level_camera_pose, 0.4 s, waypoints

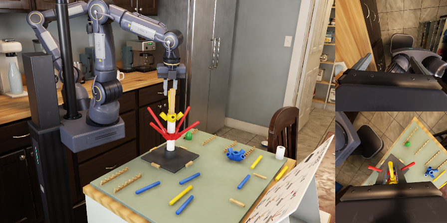R 16 304 1103, -3 98 18, 99 1 11, 26. L -427 173 1649, 0 100 0, 66 0 -75, 110. Base. Camera 580, 1 33 94, 100 -2 0
R504576526497598518599501511026 L393543662500600500566500425110 B500500500

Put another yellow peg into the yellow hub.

R504565521497599514598500521026
